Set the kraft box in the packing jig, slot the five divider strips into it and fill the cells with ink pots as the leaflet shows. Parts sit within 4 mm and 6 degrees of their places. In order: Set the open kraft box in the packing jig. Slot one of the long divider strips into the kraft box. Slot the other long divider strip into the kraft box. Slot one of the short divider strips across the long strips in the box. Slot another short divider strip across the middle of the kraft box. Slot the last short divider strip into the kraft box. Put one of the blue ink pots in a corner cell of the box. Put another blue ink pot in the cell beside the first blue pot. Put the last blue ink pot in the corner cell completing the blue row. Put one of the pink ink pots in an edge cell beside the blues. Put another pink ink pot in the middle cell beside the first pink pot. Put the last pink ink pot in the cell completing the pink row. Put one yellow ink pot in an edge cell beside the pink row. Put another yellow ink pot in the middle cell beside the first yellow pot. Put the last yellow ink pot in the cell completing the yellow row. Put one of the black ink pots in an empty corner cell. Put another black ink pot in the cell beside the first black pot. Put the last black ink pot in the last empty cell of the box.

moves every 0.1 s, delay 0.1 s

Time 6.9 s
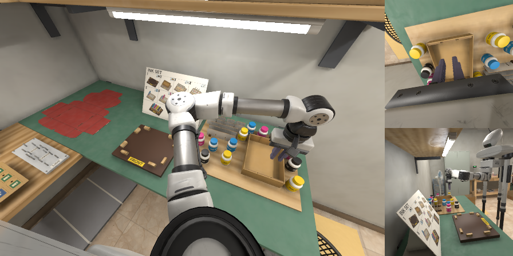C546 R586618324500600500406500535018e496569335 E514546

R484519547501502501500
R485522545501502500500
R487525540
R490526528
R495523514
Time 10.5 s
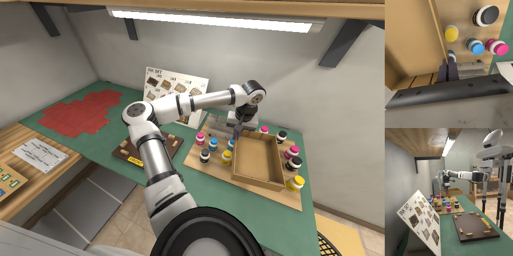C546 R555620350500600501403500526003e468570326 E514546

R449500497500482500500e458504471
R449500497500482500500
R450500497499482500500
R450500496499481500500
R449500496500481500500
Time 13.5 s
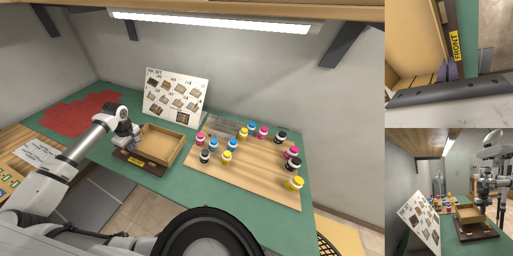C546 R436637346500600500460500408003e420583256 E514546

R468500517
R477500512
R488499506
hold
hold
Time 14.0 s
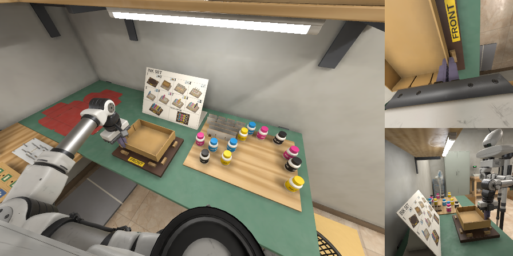C546 R423637352500600500459500409003e421582261 E514546

hold
R500507500
R500513499
R500514499
R500512500
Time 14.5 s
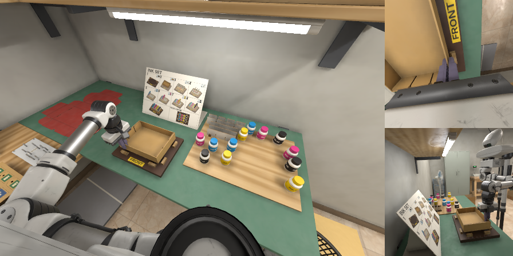C546 R423641352500600500459500409003e421583261 E514546

R500512500
R500512500
R500507500
hold
hold
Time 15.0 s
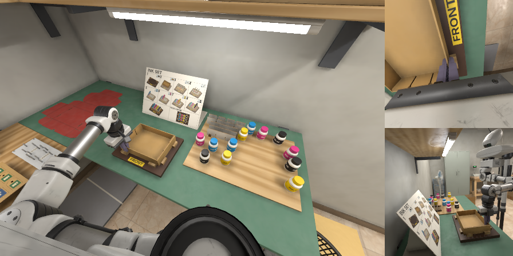C546 R423646352500600501459501409003e421586261 E514546

R500501500499500501514
hold
hold
hold
R500500500500500500500
hold
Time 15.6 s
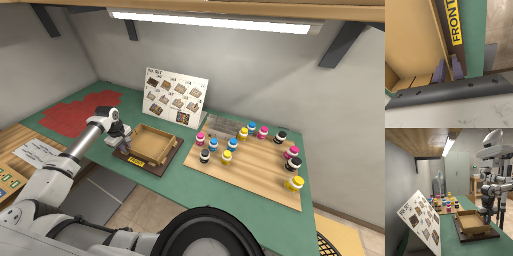C546 R423646352500600500459500409017e421586261 E514546

hold
hold
R500487500
R503474501e500491503
R516469505
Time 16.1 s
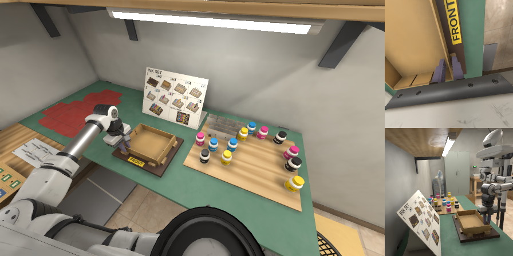C546 R423642352500600500459500409017e421585261 E514546

R531473510
R543482513
R550491515500499500500
R552498516
R553500516
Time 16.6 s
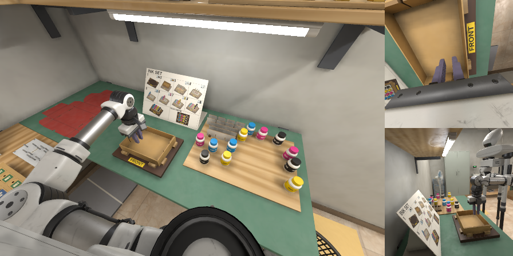C546 R443633358500600500460500408017e423581269 E514546

R553500516
R552500516
R552500516
R553500516
R553500516e519501535
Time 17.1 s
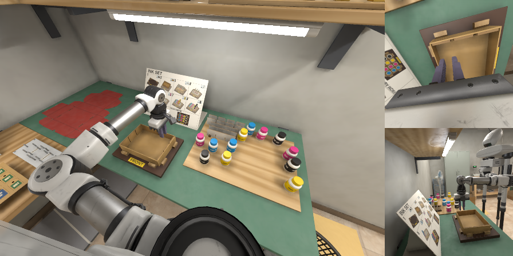C546 R472633367500600500460500408017e429581285 E514546

R553500517
R552500517500499500500
R552499516
R553500516
R553500517e531502533
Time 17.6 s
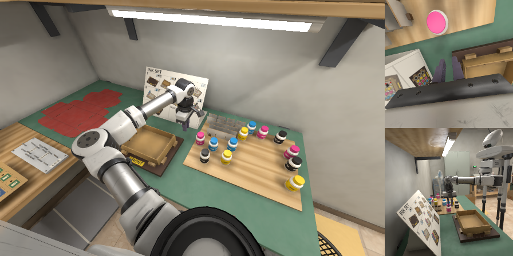C546 R501631376500600499461499408017e441578305 E514546

R552500516501500500500e533502531
R552500516e536500529
R553500516e540499529
R553500516
R552500516
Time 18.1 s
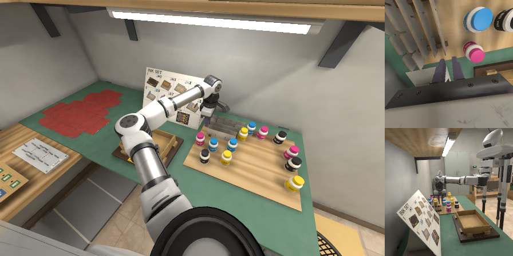C546 R530632385499600500461500408017e461579322 E514546

R552500516
R552501516
R550503515
R539506512501499499500
R525508508
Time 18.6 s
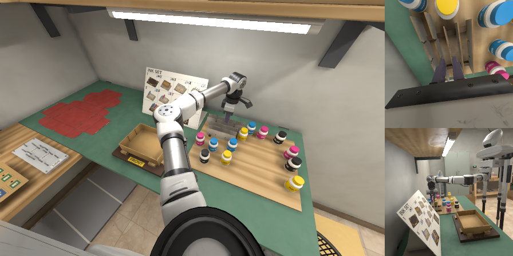C546 R557633393500600500461500408017e486578334 E514546

R512506504
hold
R500500501500500500500
R499500500
R500501500
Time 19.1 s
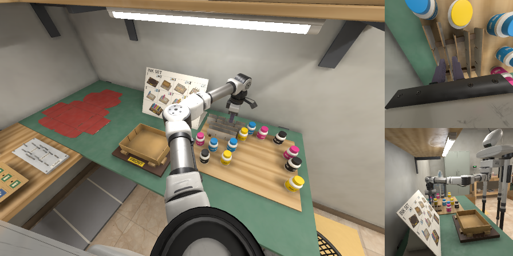C546 R562635395500600500462500408017e493579335 E514546

R500508504500501500500
R500516507
R500520505500501500500
R500520502
R500519500
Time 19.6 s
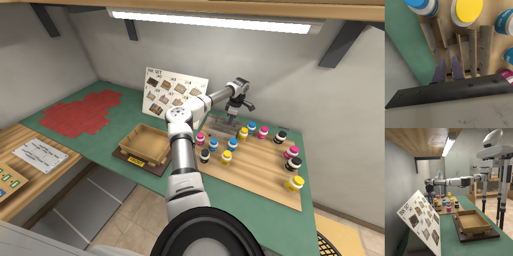C546 R562642397500600500460500408017e495581335 E514546

R500517500
R499510500
hold
R500500500
R500500500500500500483
hold
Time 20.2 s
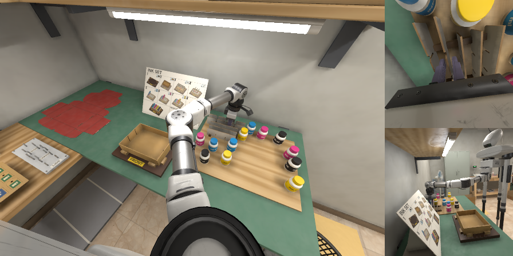C546 R562647397500600500460500408017e495585335 E514546

hold
hold
hold
hold
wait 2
R500488500500500500504
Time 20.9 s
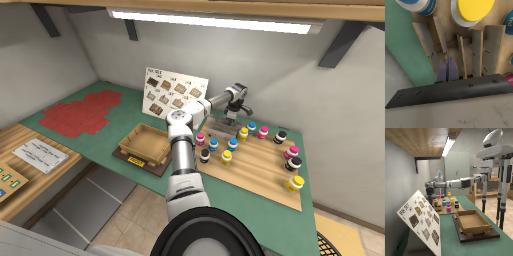C546 R562647397500600500460500408003e495585335 E514546

R500474500
R500460500
R500453497
R496457486
R491466473e477486495
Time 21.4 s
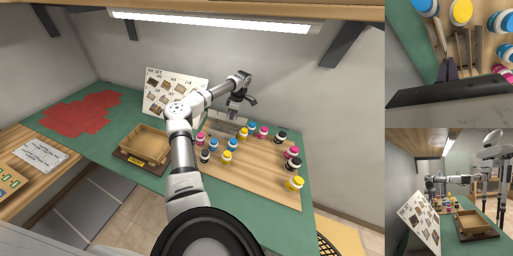C546 R562629396500600500460500408003e494577335 E514546

R485479462e465496491
R480490455500500501500
R475497454
R470499456
R464500460
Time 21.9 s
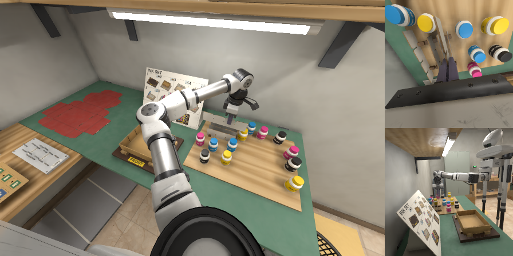C546 R551622374499600501460501408003e476574330 E514546

R459502466499500501500
R454502475
R450501483
R448501491
R447502498500500501500
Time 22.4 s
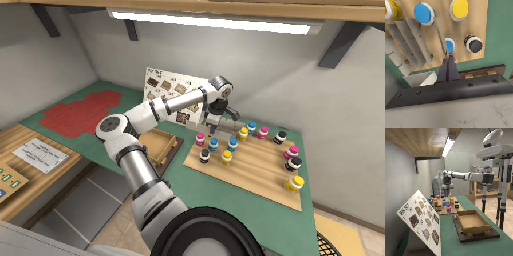C546 R527622360499600501460500408003e452574316 E514546

R447501504
R447501508e476488471
R448501511e480486473
R448500512500500501500e482495475
R449500512
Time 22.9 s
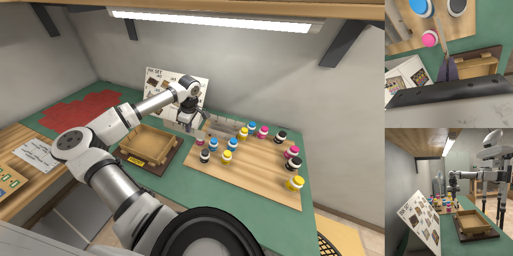C546 R499621363498600501460500408003e437571300 E514546

R449500512
R448501510
R448501508
R448504503501500501500
R452507500
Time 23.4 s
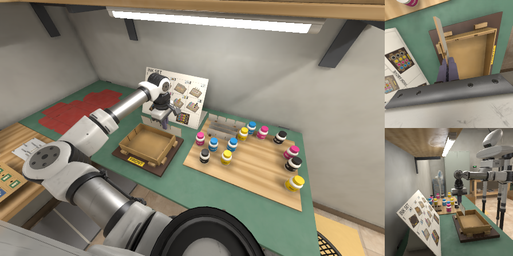C546 R471622369497600501460500408003e431572289 E514546

R465511498
R478513497
R490509498
R497503499
hold
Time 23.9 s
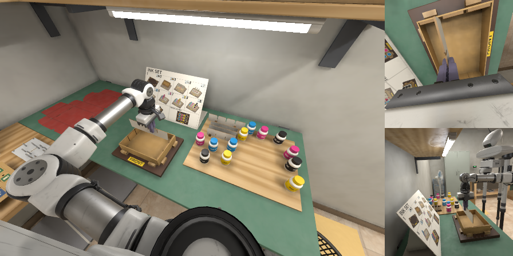C546 R457627368496600502460500408003e427574282 E514546

hold
R501505500500501500500
R501510499
R501511499
R501509499
R502507499
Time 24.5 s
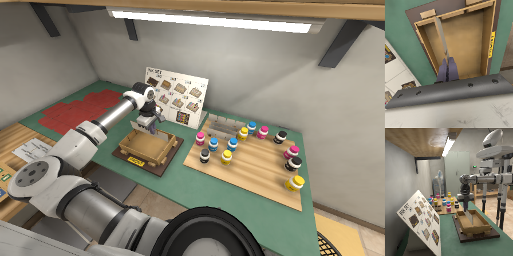C546 R457630367496600502459501409003e427576281 E514546

R502505499
R501505500
R500507500
R500510500499500499500
R499513500498500498500
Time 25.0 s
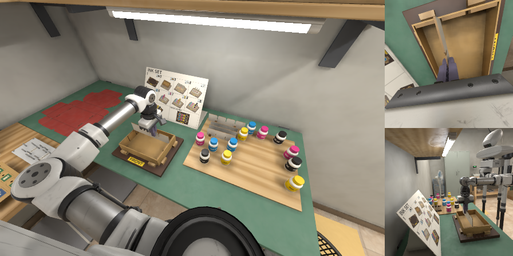C546 R458634367496600502459500409003e427578281 E514546

R499515501499500498500
R499516501499500498500
R499513500
R500509500
R500505500
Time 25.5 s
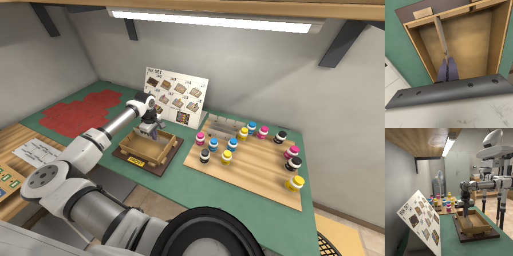C546 R457641367500600500459500409003e427582282 E514546

hold
hold
R500500500500500500515
hold
hold
hold
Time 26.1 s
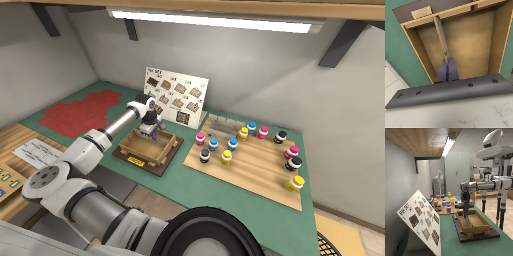C546 R457643367500600500459500409009e427582282 E514546

hold
hold
hold
hold
R500488500
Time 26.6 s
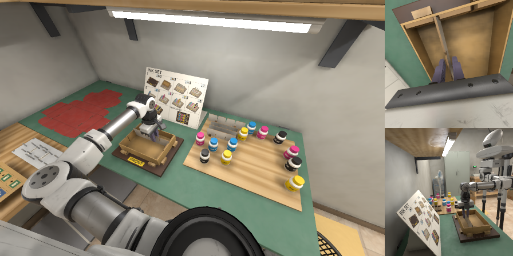C546 R457643367500600500459500409018e427582282 E514546

R503476500
R514470504e503490507
R527472509
R539482514
R546492517
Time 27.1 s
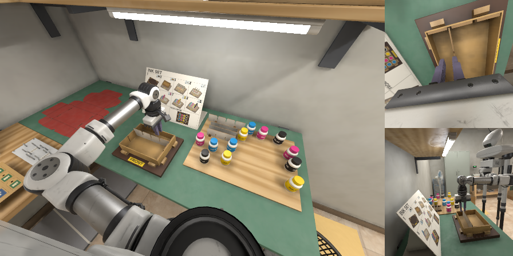C546 R465631370500600500459500409018e429578285 E514546

R550498517
R550501517
R550502517
R549501517
R549501517
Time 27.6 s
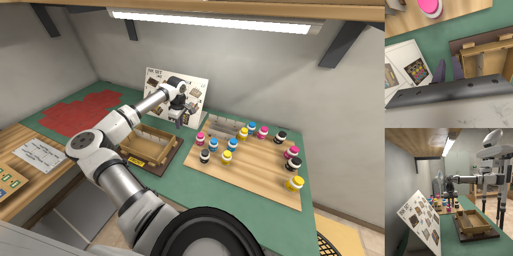C546 R492630379500600499459499409018e439576303 E514546

R549501517501500500500
R550501517
R550501517
R549502517
R549502517500499500500
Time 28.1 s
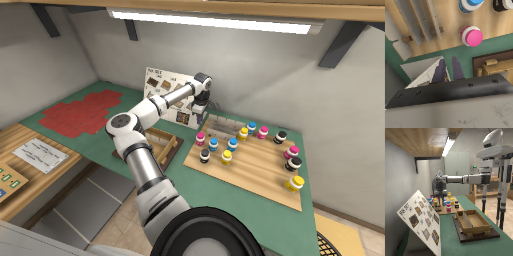C546 R519631388499600500459500409018e457576319 E514546

R550501517
R550501517
R549501516501500499500
R549501516
R549503517
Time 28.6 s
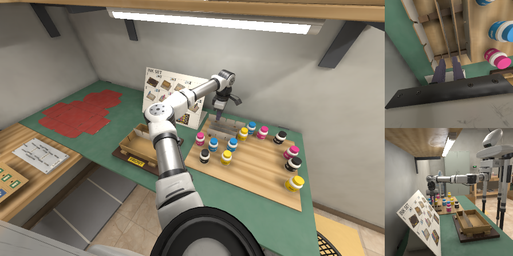C546 R546631397500600500460500408018e480575332 E514546

R546505516
R535509512
R522511508
R510507504
hold
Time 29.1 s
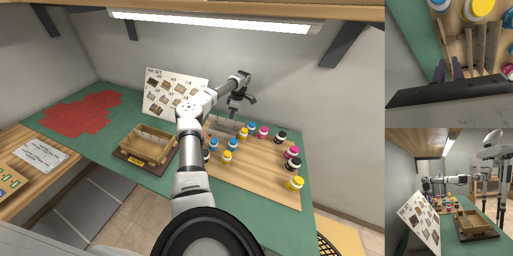C546 R565636404500600500460500408018e503577337 E514546

hold
hold
R500500500
hold
R500504500
R500512500
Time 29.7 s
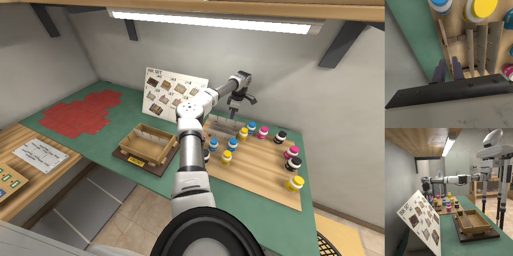C546 R565636404500600500460500408018e504577337 E514546

R501518500
R501520500
R500519500
R499518501
R500513500
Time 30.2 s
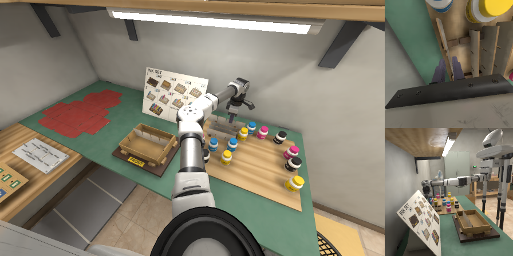C546 R565644404500600500460500408018e504582337 E514546

R500506500
hold
R500500500500500500483
hold
hold
hold
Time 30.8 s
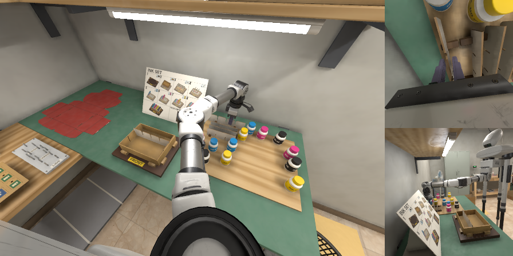C546 R565648404500600500460500408018e504583337 E514546

hold
hold
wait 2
R500486500500500500504
R500471500
R499458498
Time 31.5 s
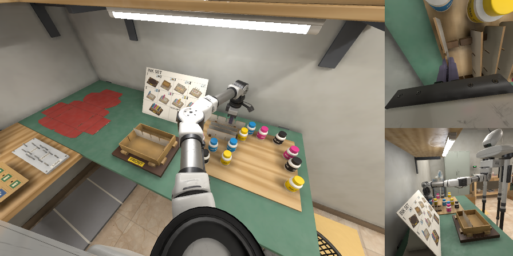C546 R565646404500600500460500408003e504582337 E514546

R498452493e492479499
R493457478e476483497
R487469463
R480481455500500501500
R475490452
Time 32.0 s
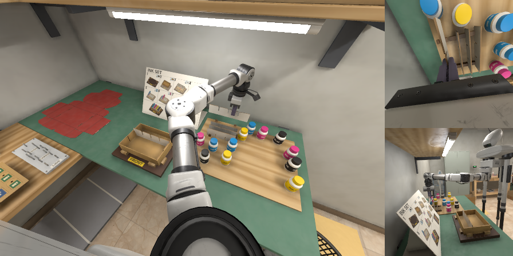C546 R562624395500600501460501408003e494573335 E514546

R470497453
R465501456
R459502462499500501500
R455502467
R451501474
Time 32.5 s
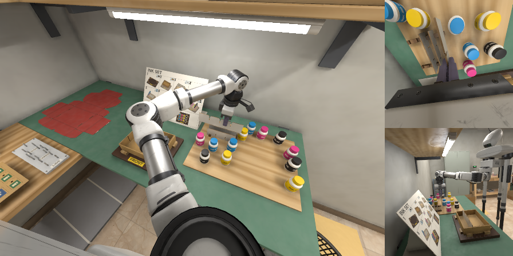C546 R545621372499600501460501408003e467571326 E514546

R448501480
R446502485e460505467
R446502489500500501500e465506467
R445501493
R444500496
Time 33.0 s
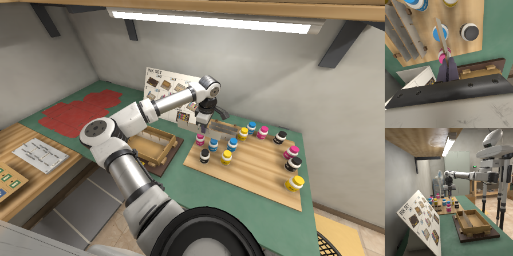C546 R517621361499600501460501408003e444573308 E514546

R444500498
R445501499500501501500
R445501499
R445501498
R445501497500500501500
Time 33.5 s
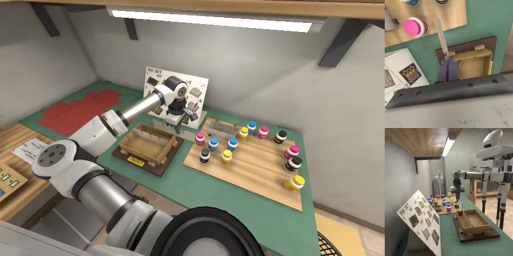C546 R487621360498600502459501409003e431573290 E514546

R445501495
R446503492
R450506489
R463511490
R478514493
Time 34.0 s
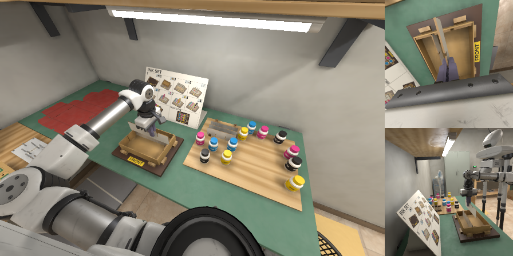C546 R458623356497600502459500409003e424575273 E514546

R490510496
hold
hold
hold
R500505501
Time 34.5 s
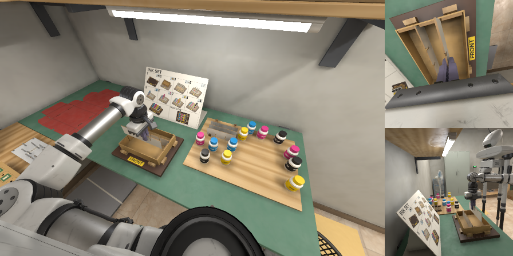C546 R452627354497600502459500409003e422577268 E514546

R501511501500500501500
R501512500
R501510500
R501507499e500509499
R501505499e500508499
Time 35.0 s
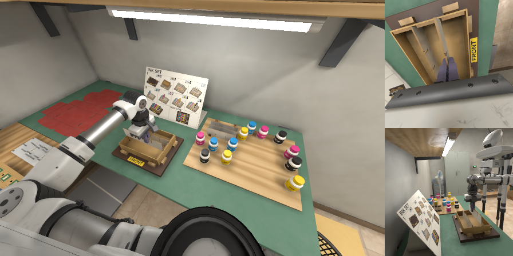C546 R452632355496600502459500409003e423579269 E514546

R501505499e500505499
R500507500e500504500
R500509500499500498500e500504500
R500512500499500497500
R499515501499500497500
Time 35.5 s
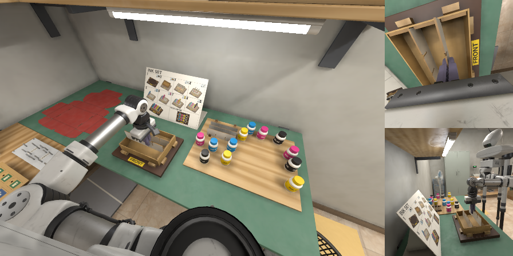C546 R452636354498600501459500409003e423583269 E514546

R499517501
R500514500
R500509500
R500504500
hold
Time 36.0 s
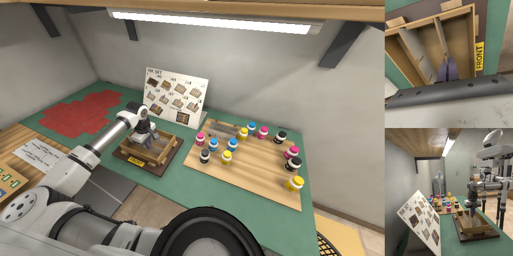C546 R452643354499600500459500409003e423587268 E514546

hold
R500500500500500500515
hold
hold
hold
